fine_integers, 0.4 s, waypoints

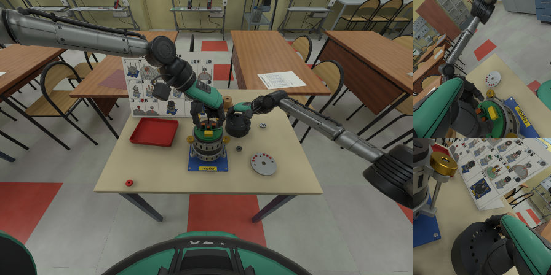R 583 -141 870, 1 4 -100, 78 63 3, 96, tips 15 -13 121, 21 108 122, 4 107 125, -13 104 123, -28 103 103. L 416 -7 1039, -1 0 -100, 2 100 0, 26, tips 15 -19 124, 15 -75 126, 6 -43 74, -10 -40 66, -21 -39 60. Base. Head 0 48. Camera 103 0 1366, 63 0 -78, 0 -100 0
58273,-14146,87029,-13521,-28230,-667,9600,1509,-1343,12114,2087,10838,12194,414,10723,12515,-1296,10400,12274,-2838,10291,10283,41619,-660,103925,-282,-31319,-22,2567,1492,-1857,12442,1541,-7520,12571,628,-4327,7432,-1007,-4010,6625,-2096,-3921,5968,0,0,0,-16,8367

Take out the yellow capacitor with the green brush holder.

58311,-14180,86058,-13529,-28249,-666,9133,1201,-61,12343,2005,10098,12419,513,9585,12619,-1244,9799,12416,-2835,10268,10288,41643,-663,103990,-285,-31318,-20,2558,1514,-1850,12407,1538,-7535,12573,626,-4321,7434,-1010,-4008,6632,-2053,-3927,5895,-8,10,1,-14,8367
